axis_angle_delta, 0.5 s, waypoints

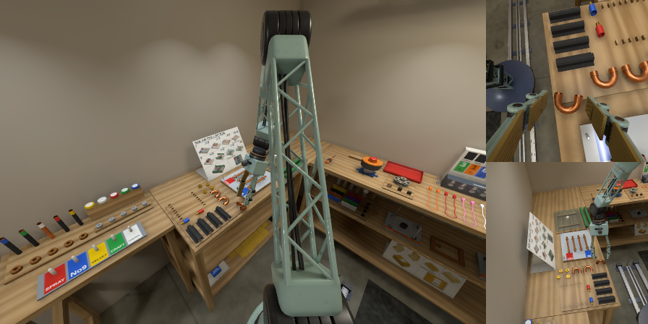R 536 -349 83, 1 42 -91, 95 -30 -13, 81. Base. Camera 43 147 759, 60 -60 -53, -71 -71 0

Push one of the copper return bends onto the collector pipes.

position: 0.3 0.9 -4.3; rotation: -0.92 0.20 0.35 0.9
